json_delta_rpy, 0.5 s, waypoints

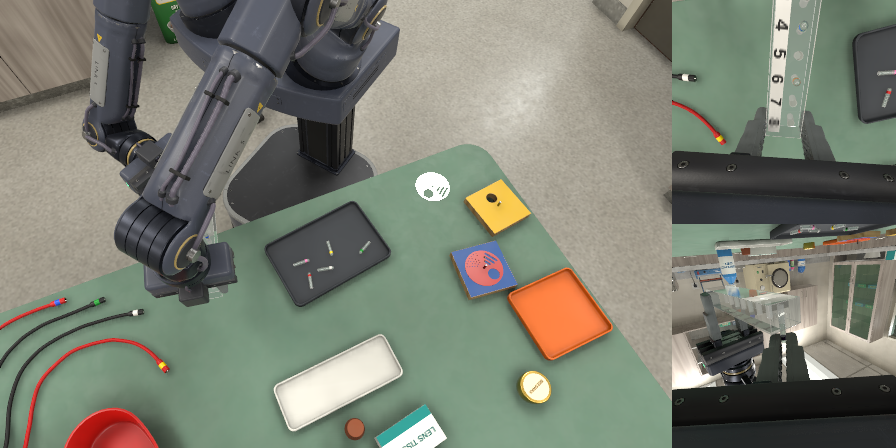R 478 171 127, 10 99 1, -99 10 0, 4. L 586 276 97, -7 -6 -100, -70 71 0, 34. Camera 681 561 753, -40 -24 -88, -54 84 1

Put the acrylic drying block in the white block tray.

{"right": {"position": {"x": 0.1, "y": -0.1, "z": -10.5}, "grip": 0.02}, "left": {"position": {"x": 0.2, "y": -0.2, "z": 0.8}, "rotation": {"roll": -0.1, "pitch": 0.1, "yaw": 0.1}, "grip": 0.22}}
